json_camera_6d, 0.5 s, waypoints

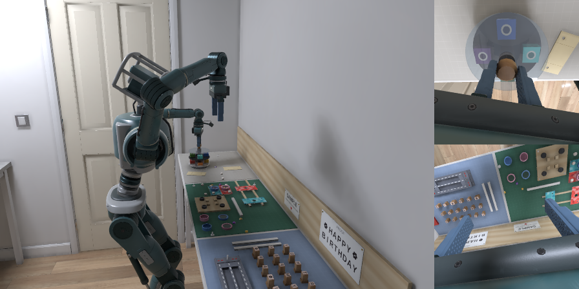R 1 -116 1270, 0 96 28, -19 -27 94, 110. L -121 -2 2169, 0 96 29, -8 29 -96, 30. Base. Camera 1551, 0 -96 -27
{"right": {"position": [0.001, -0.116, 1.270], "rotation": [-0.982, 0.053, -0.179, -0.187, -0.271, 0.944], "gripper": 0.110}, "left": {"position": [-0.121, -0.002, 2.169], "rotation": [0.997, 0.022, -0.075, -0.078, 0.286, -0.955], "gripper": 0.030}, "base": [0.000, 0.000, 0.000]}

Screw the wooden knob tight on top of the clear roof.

{"right": {"position": [0.001, -0.116, 1.270], "rotation": [-0.982, 0.052, -0.179, -0.187, -0.271, 0.944], "gripper": 0.110}, "left": {"position": [-0.121, 0.001, 2.171], "rotation": [0.959, 0.085, -0.270, -0.283, 0.269, -0.920], "gripper": 0.001}, "base": [0.000, 0.000, 0.000]}
